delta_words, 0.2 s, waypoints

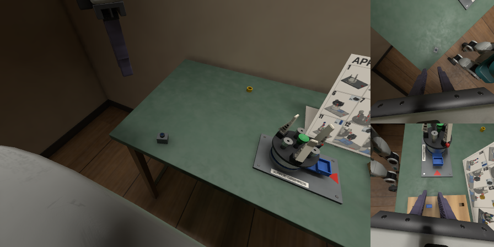R 565 419 123, -40 87 29, 59 0 81, 36. L -148 205 364, 0 100 0, 44 0 -90, 36. Base. Camera 512, 0 76 66, 100 0 0

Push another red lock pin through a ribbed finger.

R right 91 up 11 away 5 tipaway 21 cw 38 tipleft 14 L up 1 tipaway 0 B501500500
